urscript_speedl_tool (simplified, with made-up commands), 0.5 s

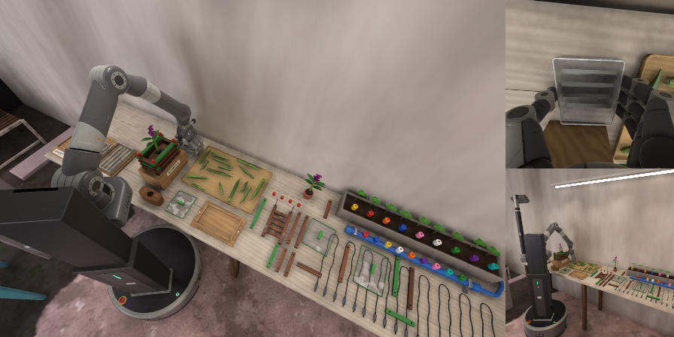R -327 1107 951, 0 100 0, 91 0 -42, 102, tips 0 -67 176, 30 58 178, 0 59 178, -30 59 178. Base. Camera 1139, 5 81 58, 100 -6 0

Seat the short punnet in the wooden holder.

speedl(in_tool([0.001, -0.017, -0.119, 0.00, 0.00, -0.03]), a=5)
rq_move(109)
set_thumb([0.000, 0.000, 0.000])
set_index([0.000, 0.000, 0.000])
set_middle([0.000, 0.000, 0.000])
set_ring([0.000, 0.000, 0.000])
set_base([0.000, 0.000, 0.000])
